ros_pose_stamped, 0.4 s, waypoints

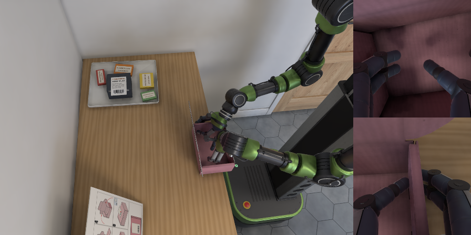R 492 -119 29, 70 -10 -71, -1 -99 12, 5, tips 0 -11 142, 12 12 145, -12 10 145. L 455 19 48, 24 0 -97, -26 -96 -7, 33, tips 0 26 146, 12 -25 147, -12 -24 147. Base. Camera 720 469 1123, -10 -52 -85, -99 13 4
right_pose: {position: {x: 0.4920, y: -0.1187, z: 0.0295}, orientation: {x: 0.925, y: 0.017, z: 0.375, w: 0.059}}
right_gripper: {position: 0.0045}
right_thumb: {thumb_x: 0.0000, thumb_y: -0.0109, thumb_z: 0.1423}
right_index: {index_x: 0.0115, index_y: 0.0116, index_z: 0.1453}
right_middle: {middle_x: -0.0115, middle_y: 0.0098, middle_z: 0.1454}
left_pose: {position: {x: 0.4554, y: 0.0185, z: 0.0476}, orientation: {x: -0.983, y: 0.136, z: -0.120, w: 0.018}}
left_gripper: {position: 0.0333}
left_thumb: {thumb_x: 0.0000, thumb_y: 0.0259, thumb_z: 0.1455}
left_index: {index_x: 0.0115, index_y: -0.0247, index_z: 0.1467}
left_middle: {middle_x: -0.0115, middle_y: -0.0244, middle_z: 0.1466}
base: {forward: 0.0000, left: 0.0000, turn_left: 0.000}

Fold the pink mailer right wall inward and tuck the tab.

right_pose: {position: {x: 0.4884, y: -0.1192, z: 0.0302}, orientation: {x: 0.924, y: 0.007, z: 0.378, w: 0.062}}
right_gripper: {position: 0.0000}
right_thumb: {thumb_x: 0.0000, thumb_y: -0.0032, thumb_z: 0.1395}
right_index: {index_x: 0.0115, index_y: 0.0013, index_z: 0.1424}
right_middle: {middle_x: -0.0115, middle_y: -0.0004, middle_z: 0.1426}
left_pose: {position: {x: 0.4331, y: 0.0365, z: 0.1261}, orientation: {x: -0.983, y: 0.136, z: -0.121, w: 0.018}}
left_gripper: {position: 0.0355}
left_thumb: {thumb_x: 0.0000, thumb_y: 0.0266, thumb_z: 0.1456}
left_index: {index_x: 0.0115, index_y: -0.0253, index_z: 0.1466}
left_middle: {middle_x: -0.0115, middle_y: -0.0258, middle_z: 0.1465}
base: {forward: -0.0001, left: 0.0000, turn_left: 0.000}
